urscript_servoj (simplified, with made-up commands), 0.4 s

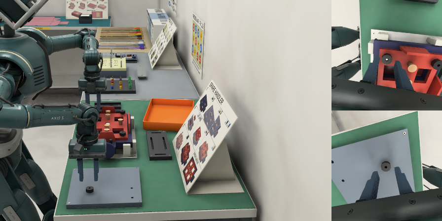R joints 67 90 -81 124 82 -79 -54, 319 -389 54, 0 0 -100, -100 1 0, 34. L joints 89 50 -94 136 86 -87 -11, 308 155 96, 0 -1 -100, 99 -12 1, 32. Torso joints 428. Base. Camera 427 -1732 763, 9 94 -34, 100 -9 2
right: servoj([1.1719, 1.5779, -1.4055, 2.1705, 1.4386, -1.3838, -0.9505])
right: rq_move(175)
left: servoj([1.5505, 0.8744, -1.6416, 2.3662, 1.4961, -1.5125, -0.1996])
left: rq_move(180)
set_torso([0.428])
set_base([0.000, 0.000, 0.0000])

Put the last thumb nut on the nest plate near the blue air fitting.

right: servoj([1.1674, 1.5807, -1.4085, 2.1672, 1.4373, -1.3741, -0.9598])
set_base([0.000, 0.000, -0.0001])
